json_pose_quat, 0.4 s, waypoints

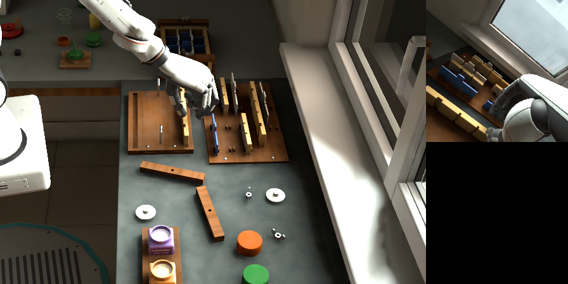R 568 60 75, 4 -3 -100, 99 -16 4, 22, tips 22 45 177, 33 88 178, 8 88 178, -14 57 93, -30 56 83. Base. Camera 195 -1233 1131, 24 72 -65, 96 -28 5
{"arm": {"position": [0.568, 0.060, 0.075], "rotation": [0.023, 0.761, 0.648, 0.005], "gripper": 0.022, "thumb": [0.022, 0.045, 0.177], "index": [0.033, 0.088, 0.178], "middle": [0.008, 0.088, 0.178], "ring": [-0.014, 0.057, 0.093], "little": [-0.030, 0.056, 0.083]}, "base": [0.000, 0.000, 0.000]}

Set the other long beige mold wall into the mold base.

{"arm": {"position": [0.719, 0.021, 0.083], "rotation": [0.071, 0.766, 0.634, -0.078], "thumb": [0.022, 0.044, 0.177], "middle": [0.008, 0.087, 0.178], "ring": [-0.014, 0.058, 0.093], "little": [-0.030, 0.056, 0.085]}}
